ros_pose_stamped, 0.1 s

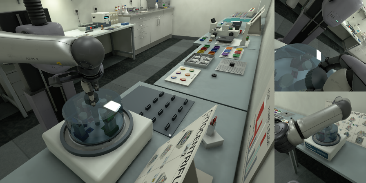R 475 -110 211, 0 -1 -100, -85 53 0, 37, tips 12 14 104, 20 63 105, 5 63 105, -8 34 54. Base. Camera 853 -355 489, -52 67 -52, 81 59 -5
pose: {position: {x: 0.4749, y: -0.1103, z: 0.2113}, orientation: {x: 0.487, y: -0.873, z: 0.003, w: 0.004}}
gripper: {position: 0.0371}
thumb: {thumb_x: 0.0120, thumb_y: 0.0135, thumb_z: 0.1044}
index: {index_x: 0.0200, index_y: 0.0633, index_z: 0.1050}
middle: {middle_x: 0.0053, middle_y: 0.0631, middle_z: 0.1050}
ring: {ring_x: -0.0081, ring_y: 0.0339, ring_z: 0.0540}
base: {forward: 0.0000, left: 0.0000, turn_left: 0.000}

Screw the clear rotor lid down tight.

pose: {position: {x: 0.4755, y: -0.1105, z: 0.2115}, orientation: {x: 0.401, y: -0.916, z: 0.002, w: 0.004}}
gripper: {position: 0.0213}
thumb: {thumb_x: 0.0150, thumb_y: 0.0425, thumb_z: 0.0964}
index: {index_x: 0.0180, index_y: 0.0483, index_z: 0.1020}
middle: {middle_x: 0.0043, middle_y: 0.0481, middle_z: 0.1010}
ring: {ring_x: -0.0081, ring_y: 0.0339, ring_z: 0.0521}
base: {forward: -0.0001, left: 0.0001, turn_left: 0.000}
